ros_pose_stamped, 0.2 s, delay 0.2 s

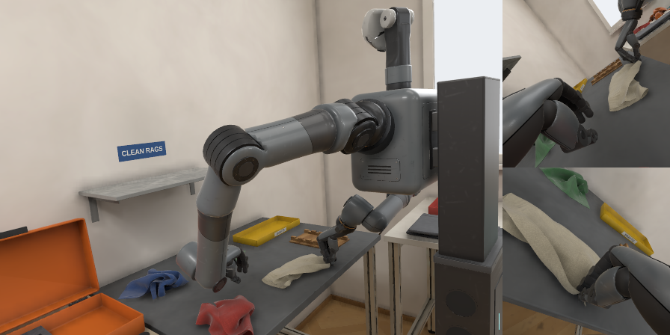R 299 -22 20, 0 -1 -100, 99 -12 0, 0, tips 15 41 124, 24 50 125, 6 47 124, -13 48 121. L 423 276 58, 14 -46 -88, -26 84 -48, 19, tips 16 -29 123, 25 -65 124, 6 -65 124, -14 -66 121. Base. Camera -297 927 502, 69 -71 -13, -72 -69 -8
right_pose: {position: {x: 0.2988, y: -0.0219, z: 0.0199}, orientation: {x: 0.747, y: 0.665, z: -0.002, w: 0.004}}
right_gripper: {position: 0.0000}
right_thumb: {thumb_x: 0.0149, thumb_y: 0.0413, thumb_z: 0.1242}
right_index: {index_x: 0.0237, index_y: 0.0498, index_z: 0.1247}
right_middle: {middle_x: 0.0056, middle_y: 0.0468, middle_z: 0.1241}
right_ring: {ring_x: -0.0127, ring_y: 0.0479, ring_z: 0.1206}
left_pose: {position: {x: 0.4229, y: 0.2758, z: 0.0581}, orientation: {x: -0.144, y: 0.958, z: -0.247, w: 0.036}}
left_gripper: {position: 0.0193}
left_thumb: {thumb_x: 0.0164, thumb_y: -0.0292, thumb_z: 0.1235}
left_index: {index_x: 0.0251, index_y: -0.0649, index_z: 0.1242}
left_middle: {middle_x: 0.0056, middle_y: -0.0651, middle_z: 0.1242}
left_ring: {ring_x: -0.0142, ring_y: -0.0656, ring_z: 0.1212}
base: {forward: 0.0000, left: 0.0000, turn_left: 0.000}

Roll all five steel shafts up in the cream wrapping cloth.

right_pose: {position: {x: 0.3156, y: -0.0248, z: 0.0616}, orientation: {x: 0.747, y: 0.665, z: -0.006, w: 0.004}}
right_thumb: {thumb_x: 0.0210, thumb_y: 0.0750, thumb_z: 0.1076}
right_index: {index_x: 0.0218, index_y: 0.0292, index_z: 0.1152}
right_middle: {middle_x: 0.0056, middle_y: 0.0381, middle_z: 0.1191}
right_ring: {ring_x: -0.0126, ring_y: 0.0481, ring_z: 0.1209}
left_pose: {position: {x: 0.4230, y: 0.2757, z: 0.0583}, orientation: {x: -0.144, y: 0.958, z: -0.247, w: 0.036}}
left_gripper: {position: 0.0196}
left_thumb: {thumb_x: 0.0164, thumb_y: -0.0289, thumb_z: 0.1235}
left_index: {index_x: 0.0250, index_y: -0.0650, index_z: 0.1243}
left_middle: {middle_x: 0.0056, middle_y: -0.0653, middle_z: 0.1241}
left_ring: {ring_x: -0.0145, ring_y: -0.0656, ring_z: 0.1212}
